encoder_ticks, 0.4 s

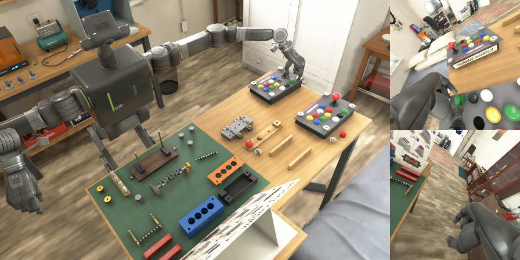R joints 112 100 -75 124 80 -86 40, 370 -458 994, 0 0 -100, 95 -30 0, 19, tips 14 23 124, 15 71 126, 6 43 74, -10 41 66, -22 39 60. L joints 92 88 -82 52 109 -59 -26, 421 742 874, 2 -8 -100, -97 -24 0, 19, tips 15 -23 124, 16 -70 125, 6 -43 74, -10 -40 67, -21 -39 60. Torso joints 193. Base. Camera 1084 -319 1735, -59 39 -70, 63 77 -10
3319,3191,1192,3464,2954,1070,2500,19,14,23,124,15,71,126,6,43,74,-10,41,66,-22,39,60,3091,3052,1117,2636,3285,1377,1749,19,15,-23,124,16,-70,125,6,-43,74,-10,-40,67,-21,-39,60,193,0,0,2048

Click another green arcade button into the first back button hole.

3319,3191,1192,3464,2954,1070,2500,19,15,24,124,15,70,126,6,43,74,-10,40,65,-21,40,59,3077,3054,1109,2639,3302,1395,1744,19,15,-23,124,15,-70,125,6,-44,74,-10,-40,67,-21,-39,60,193,0,0,2048
